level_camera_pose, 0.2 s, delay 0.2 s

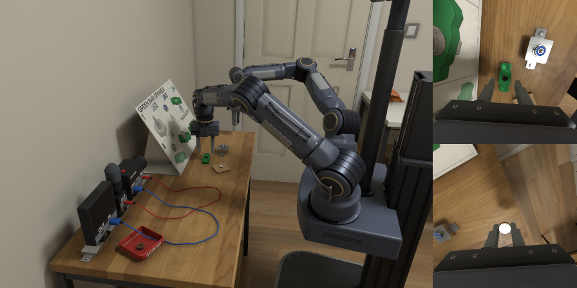R 86 564 1418, -1 100 0, 47 0 88, 25. L -52 586 1168, 0 100 0, 100 0 -8, 44. Base. Camera 631, -1 43 90, 100 1 0
R521641605499600500547500588025 L487646542500600500600500492044 B500500500

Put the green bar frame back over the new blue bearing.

R521641605499600500547500588000 L487652542
